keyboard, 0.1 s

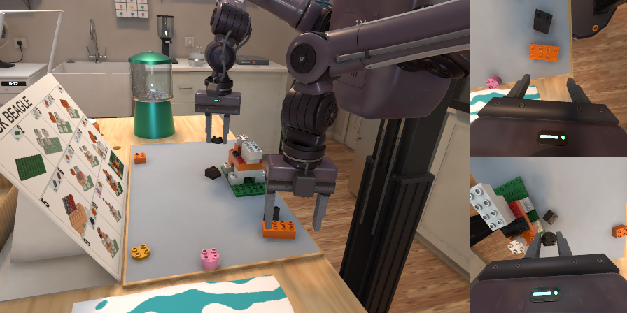R -32 300 783, 0 100 -1, -100 0 2, 30. L 121 336 478, 0 100 0, 100 0 1, 76. Base. Camera 410, 2 41 91, 100 -5 0

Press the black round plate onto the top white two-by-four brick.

R> d17 r12 s15 q3 x30
